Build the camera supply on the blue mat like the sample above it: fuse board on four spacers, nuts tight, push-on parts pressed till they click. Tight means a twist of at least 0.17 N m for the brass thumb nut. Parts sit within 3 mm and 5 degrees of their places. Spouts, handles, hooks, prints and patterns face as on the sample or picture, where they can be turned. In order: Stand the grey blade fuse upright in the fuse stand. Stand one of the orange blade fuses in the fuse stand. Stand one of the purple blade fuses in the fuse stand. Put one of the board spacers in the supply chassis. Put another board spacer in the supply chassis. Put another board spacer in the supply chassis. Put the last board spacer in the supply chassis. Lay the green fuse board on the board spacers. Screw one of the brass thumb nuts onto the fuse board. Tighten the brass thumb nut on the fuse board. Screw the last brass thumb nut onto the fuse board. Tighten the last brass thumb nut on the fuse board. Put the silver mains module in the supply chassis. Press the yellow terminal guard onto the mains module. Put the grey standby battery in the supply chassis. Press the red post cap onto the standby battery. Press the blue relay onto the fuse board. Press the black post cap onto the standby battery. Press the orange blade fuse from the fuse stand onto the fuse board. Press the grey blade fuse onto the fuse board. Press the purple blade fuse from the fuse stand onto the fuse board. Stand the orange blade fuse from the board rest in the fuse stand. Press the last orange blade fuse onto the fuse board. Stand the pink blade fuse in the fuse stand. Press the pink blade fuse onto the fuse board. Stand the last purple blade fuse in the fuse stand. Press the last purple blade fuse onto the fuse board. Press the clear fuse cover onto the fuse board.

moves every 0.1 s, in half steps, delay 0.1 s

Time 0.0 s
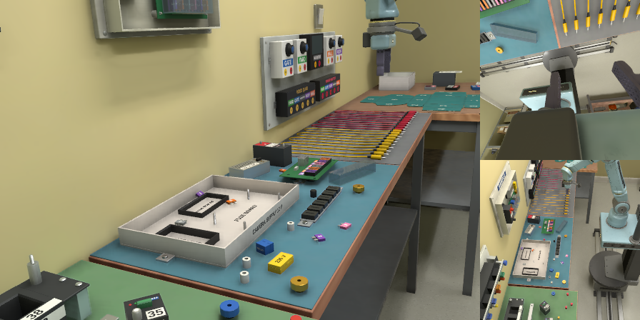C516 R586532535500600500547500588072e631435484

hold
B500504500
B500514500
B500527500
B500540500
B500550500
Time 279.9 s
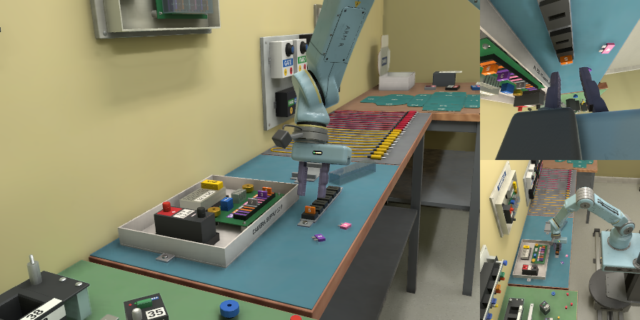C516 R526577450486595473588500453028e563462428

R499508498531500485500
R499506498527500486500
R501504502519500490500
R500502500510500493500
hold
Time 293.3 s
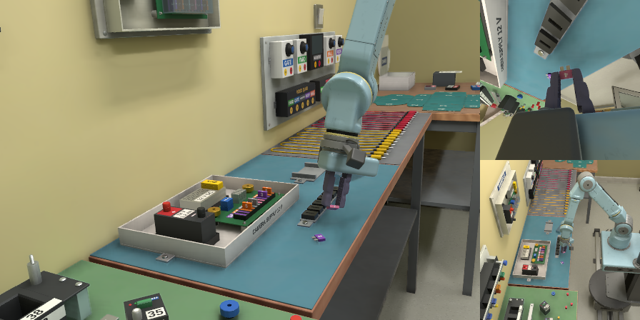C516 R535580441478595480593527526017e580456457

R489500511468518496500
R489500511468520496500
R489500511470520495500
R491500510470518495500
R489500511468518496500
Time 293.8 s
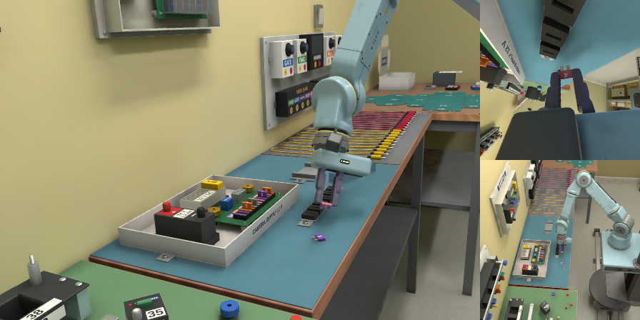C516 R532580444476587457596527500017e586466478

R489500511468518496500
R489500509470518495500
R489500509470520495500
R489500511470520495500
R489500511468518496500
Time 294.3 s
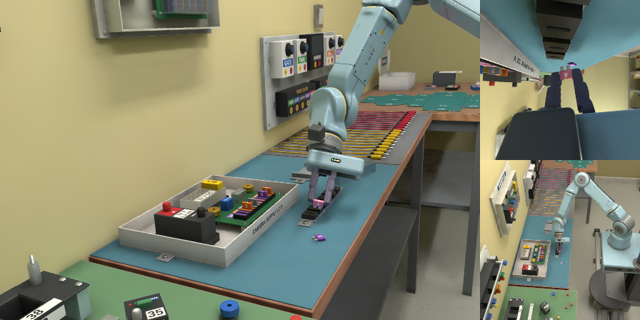C516 R529580446470573438595519476017e593478494

R491502510468518496500
R491504510470518495500
R492506508474516496500
R492508508477514497500
R495506504484510498500
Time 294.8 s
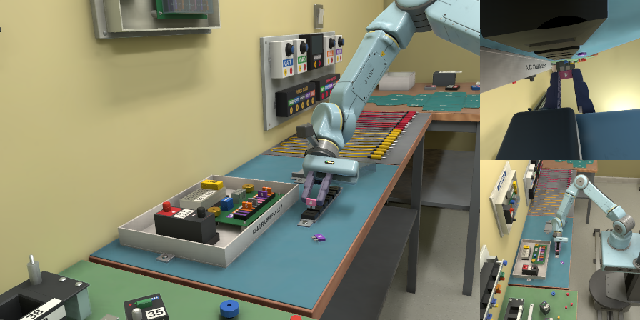C516 R527581449461555426590505457017e599492505

R499504503491506499500
R500502500496502500500
R500502500
hold
hold
R500504500
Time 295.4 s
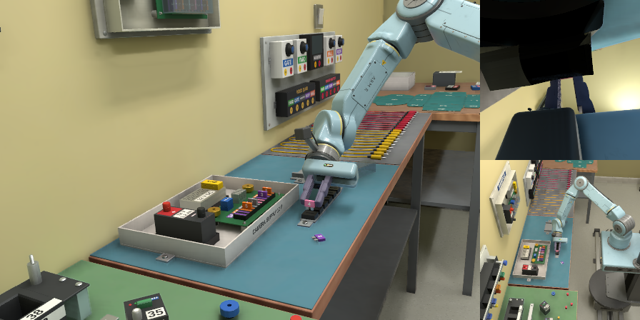C516 R527582449459550424588502453017e601497508

R500508500
R500508500
R500508500
R500508500
R500506500
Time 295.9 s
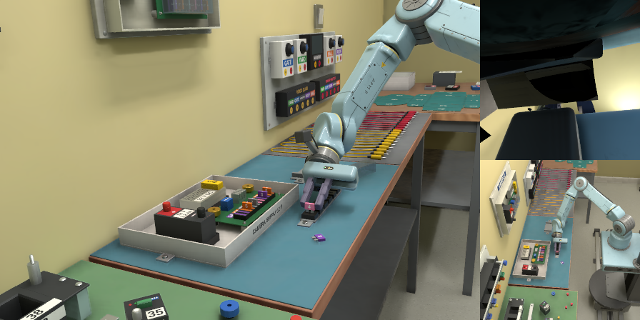C516 R527583449459551424588502453017e600499508

hold
hold
hold
R500500500500502500510
hold
hold
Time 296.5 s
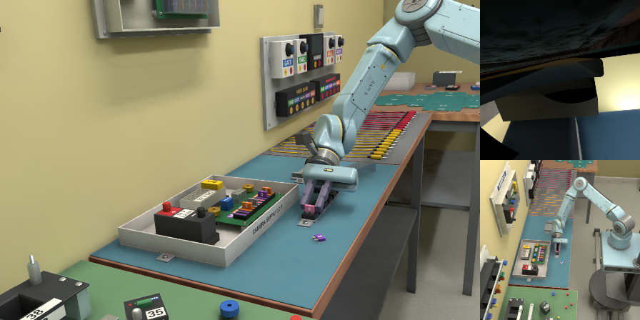C516 R527584449459551424588502453020e600499509

hold
hold
hold
R496500502
R494496502
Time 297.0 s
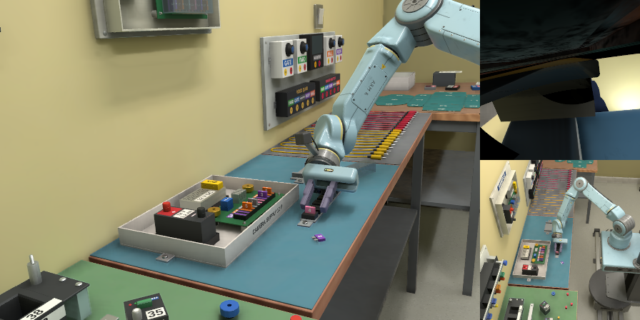C516 R527584449458551424588502453028e600500509

R496486502
R500478500502500499500
R500484500510500493500
R500492500519500490500
R499494498526500485500
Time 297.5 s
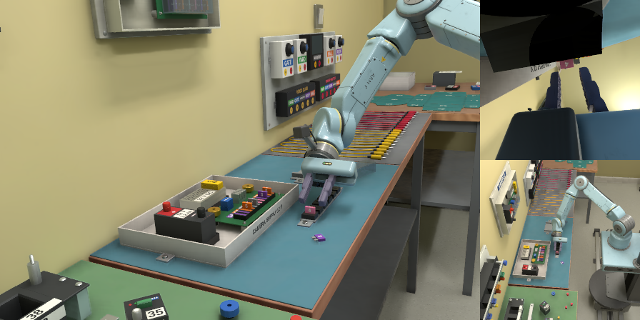C516 R526581450459554426588502453028e599494506

R500494500530500483500
R499494498532500482500
R500494500530500483500
R500494500532500482500
R500494500532500482500
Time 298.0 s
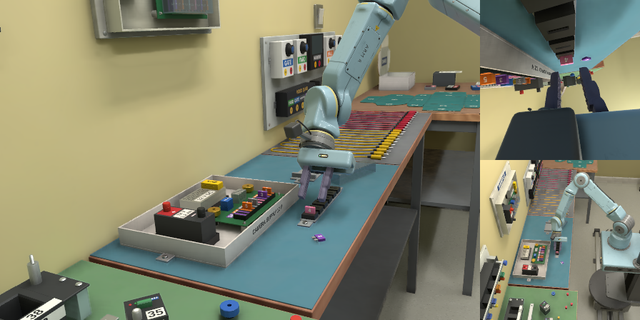C516 R526579450469577444588501453028e589474488

R499496498532500482500
R499498498532500482500
R498500496532500482500
R499504498532500482500
R500506500532500482500
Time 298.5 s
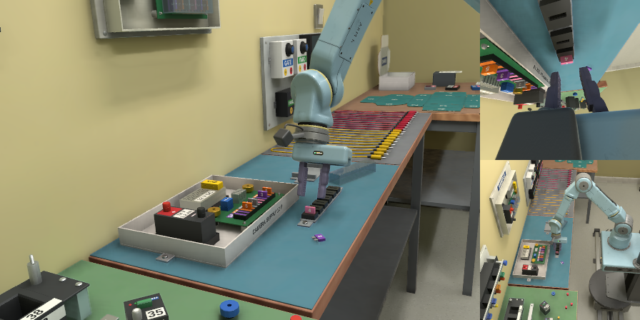C516 R526578449483594470588501453028e577461460

R499506498532500482500
R499506498528500484500
R500506500522500486500
R501504502516500491500
R500502500511500495500
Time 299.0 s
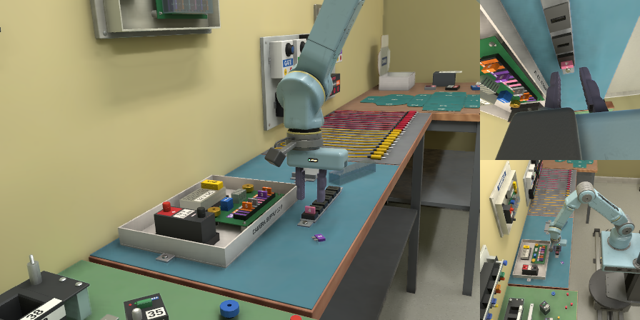C516 R525579449498600495589500454028e567459436

hold
hold
hold
R500518500500502500500
R502534499500504500500
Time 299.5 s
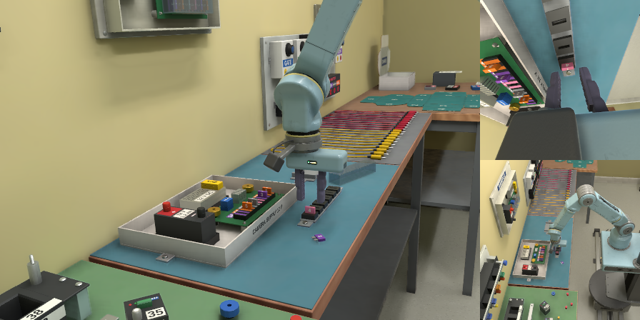C516 R525579449500600500589500453028e566460431

R502530499
R504514498
R504504498
hold
hold
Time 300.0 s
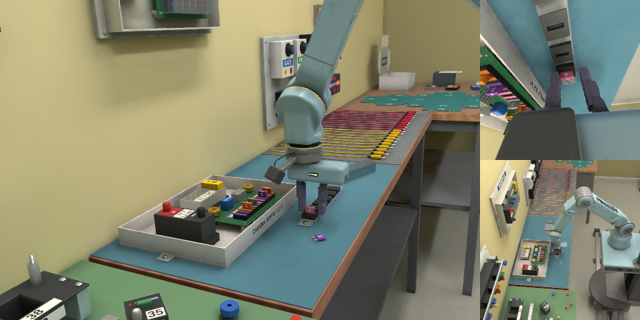C516 R526585449500600500588500452028e563463432

R500500500500500500472
hold
hold
hold
hold
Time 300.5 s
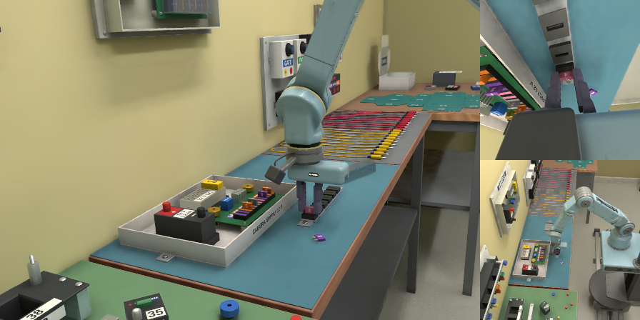C516 R526585449500600500588500452018e563463432

hold
hold
hold
R500488500
R498474501e517484499
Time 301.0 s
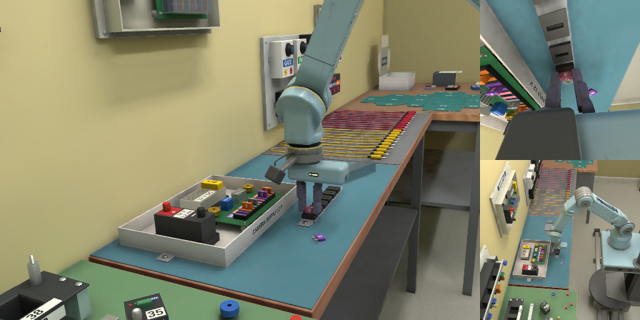C516 R526585449500600500588500452017e563463432

R489460505e521480498
R472454512e516484496
R440466523e492508501
R416486531500502500500e470534511
R410502534
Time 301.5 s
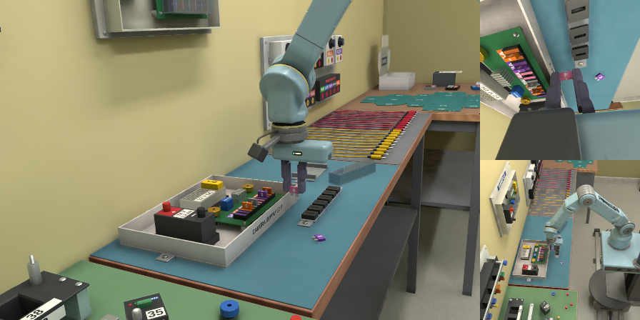C516 R517575453500600500588500452017e566460432

R424506530
R450510521
R474514511
R489510505
hold
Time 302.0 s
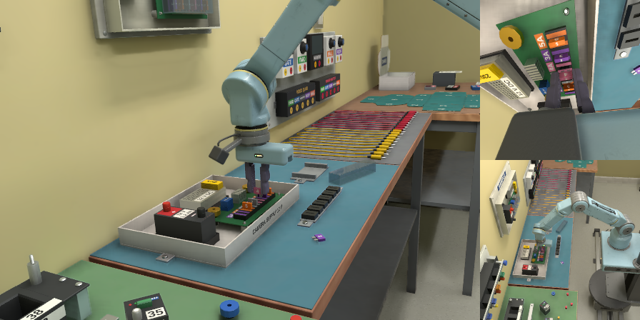C516 R502577458500600500587500451017e557471435

hold
hold
R501504497
R501510497
R500510500
R500510500
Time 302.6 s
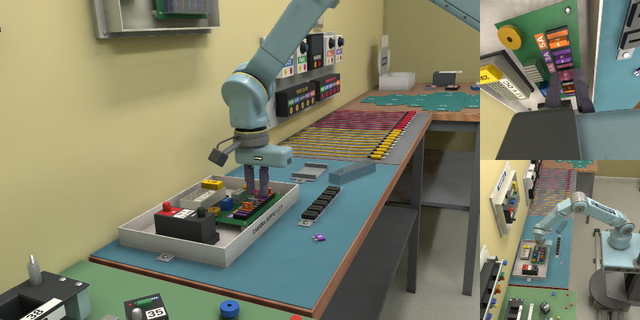C516 R502579458500600500587501451017e557472435

R500514500
R500520500
R500526500
R502530499499500498500
R502528499
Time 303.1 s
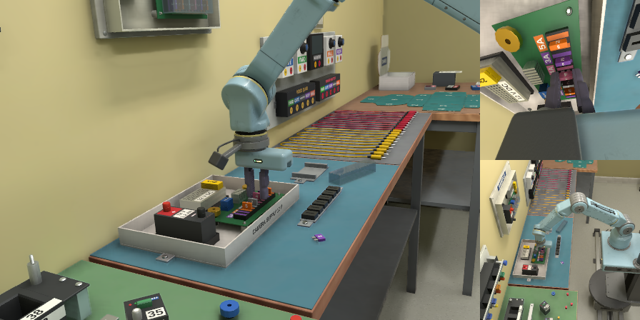C516 R502580458500600500587501451017e556473435

R502528499
R502528499
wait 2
R502532499
R502536499
R502532499
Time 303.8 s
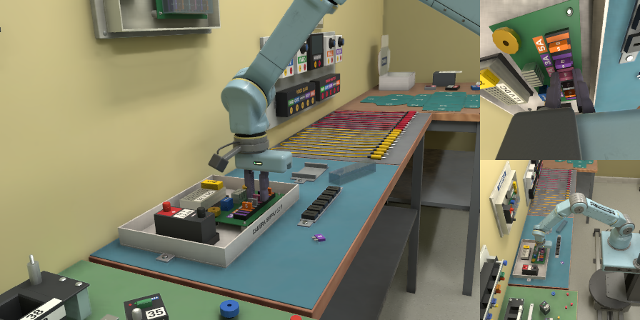C516 R502581459500600500587500451018e555473435

hold
hold
R502514499
R500500500
R500496500
hold
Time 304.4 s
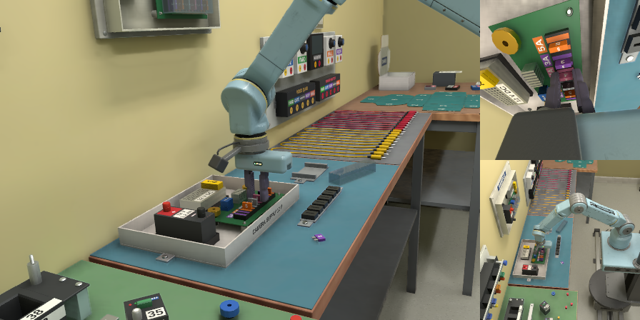C516 R502581458500600500587500451017e556473435

hold
R500500500
hold
hold
hold
R500500500500500500510
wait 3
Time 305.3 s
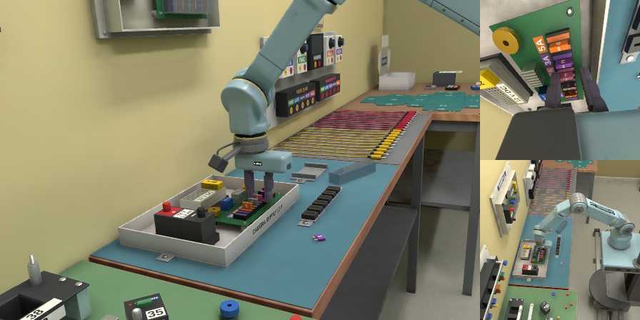C516 R502581459500600500587500451028e556473435

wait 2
R498496501
R496492502
R496486502
R500480500501496502500
R505480496503486503500
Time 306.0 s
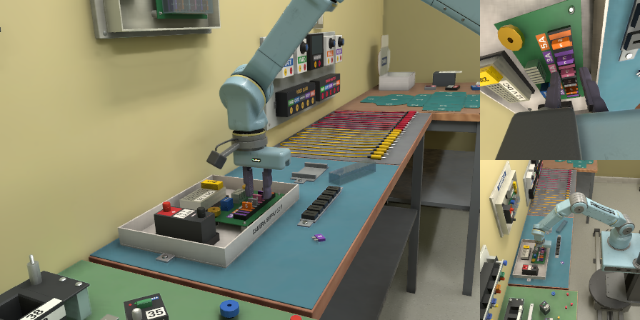C516 R501579459500600500588500452028e556473435

R509484490506476504500
R512490482509470505500
R516494480509466507500
R516498480509466507500
R516500480509466507500
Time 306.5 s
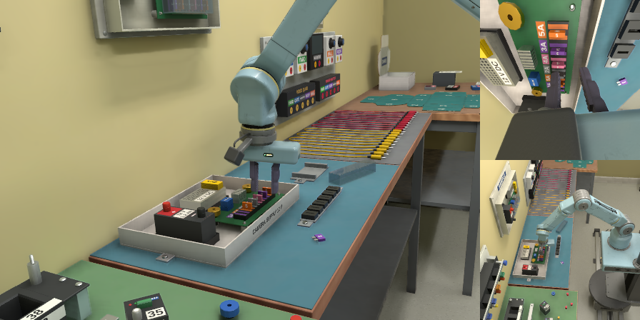C516 R504575455494600506597507476028e560467432

R516500480509466507500
R516500480508466508500
R516502480509466507500
R516502480509466507500
R516502480509466507500
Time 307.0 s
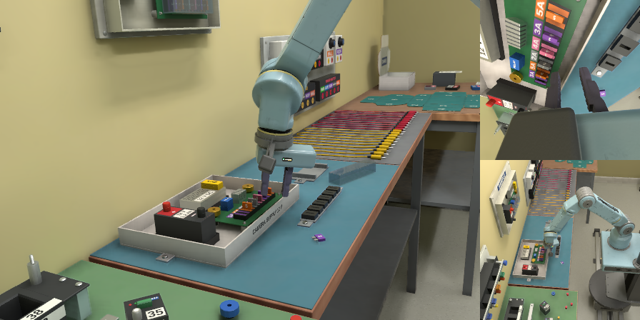C516 R509576450485598511599514509028e564462429

R518502481509464507500
R517502480509464507500
R515502479509466507500
R516502480509466507500
R516502480509466507500
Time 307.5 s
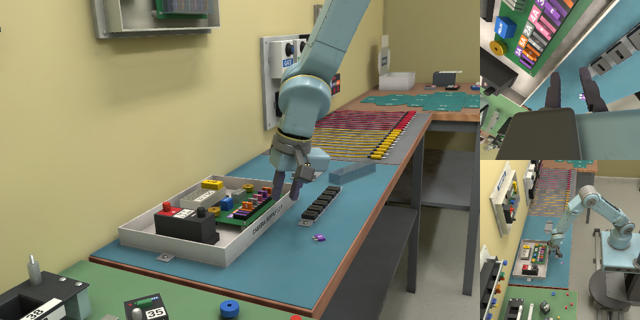C516 R513576444474596513589518543028e567458426

R516502480509466507500
R516502480509466507500
R516502480509466507500
R516502480509466507500
R516502480509466507500
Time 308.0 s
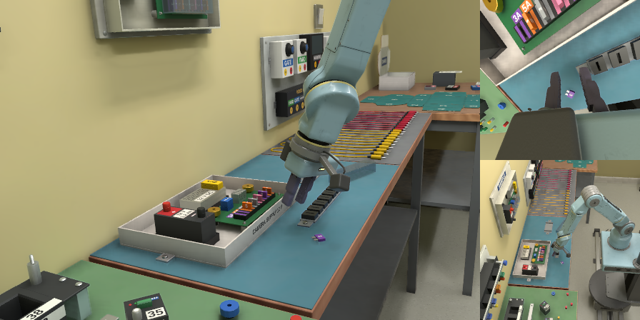C516 R517577439464592511568519571028e569456422

R516502480508464508500
R516502480508466508500
R516502482509466507500
R516502480509466507500
R516502480509466507500e500504474
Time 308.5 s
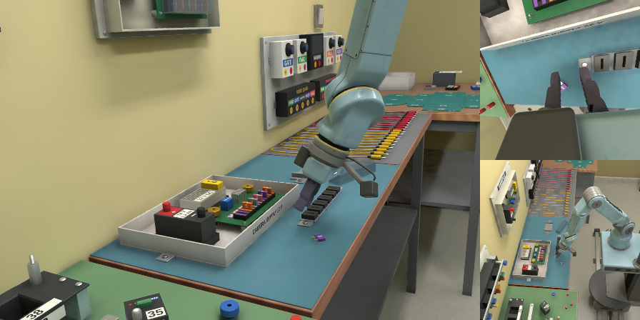C516 R522577433455589505540515590028e570455418

R516504480509466507500
R517504478509466507500
R516506480509464507500
R516508480509464507500
R516510480509466507500
